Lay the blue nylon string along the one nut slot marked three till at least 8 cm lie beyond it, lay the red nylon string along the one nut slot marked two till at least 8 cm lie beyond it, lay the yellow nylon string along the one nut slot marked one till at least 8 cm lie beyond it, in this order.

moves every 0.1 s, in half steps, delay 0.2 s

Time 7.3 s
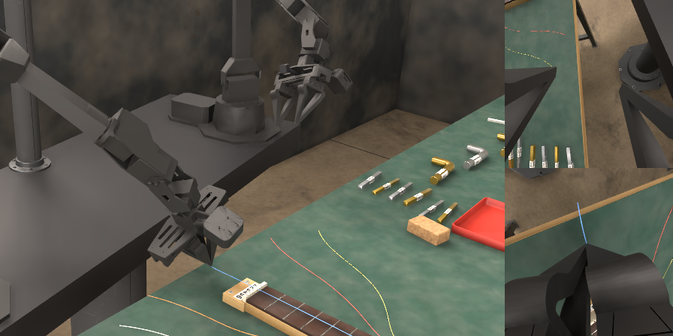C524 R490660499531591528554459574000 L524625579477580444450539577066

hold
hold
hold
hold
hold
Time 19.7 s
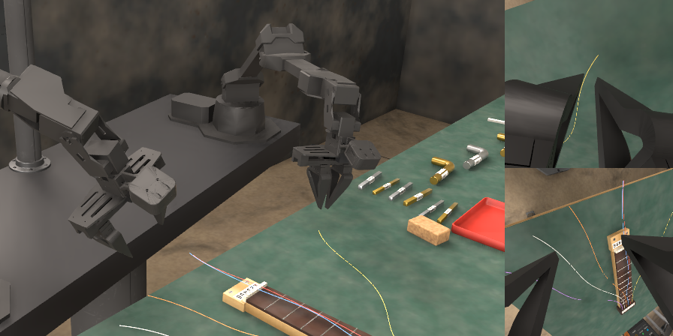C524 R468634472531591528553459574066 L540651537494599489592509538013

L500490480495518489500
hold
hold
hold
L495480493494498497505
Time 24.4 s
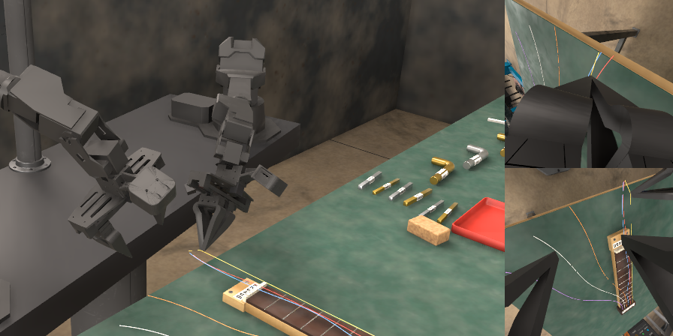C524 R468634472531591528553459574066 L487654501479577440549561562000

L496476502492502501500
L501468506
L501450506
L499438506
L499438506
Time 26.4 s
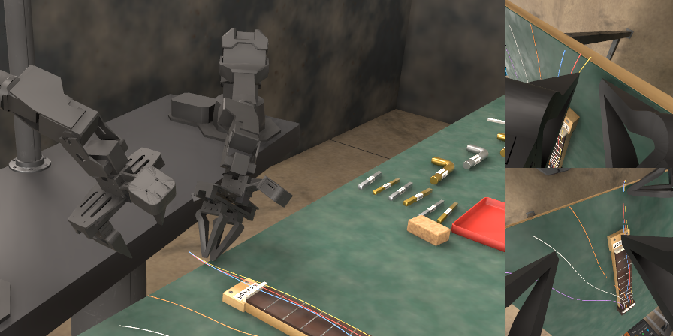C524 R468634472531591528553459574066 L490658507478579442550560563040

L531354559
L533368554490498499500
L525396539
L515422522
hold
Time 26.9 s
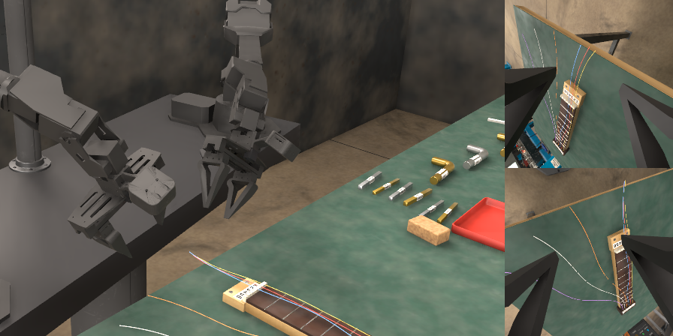C524 R468634472531591528553459574066 L493641517478578441550561562066

hold
hold
hold
hold
hold
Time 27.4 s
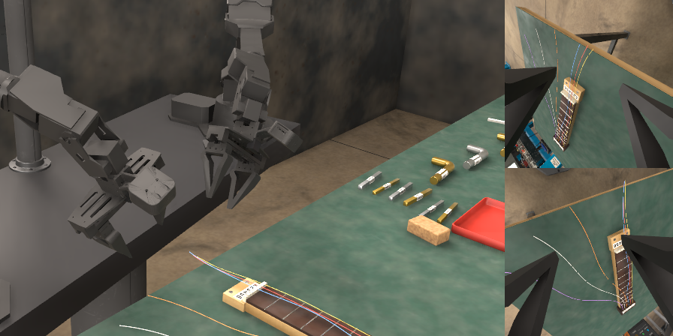C524 R468634472531591528553459574066 L493640519478578442550560562066

hold
hold
hold
hold
hold
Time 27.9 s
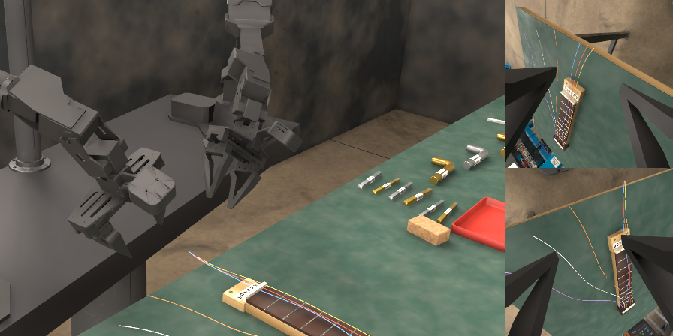C524 R468634472531591528553459574066 L493640519478578442550560562066

done
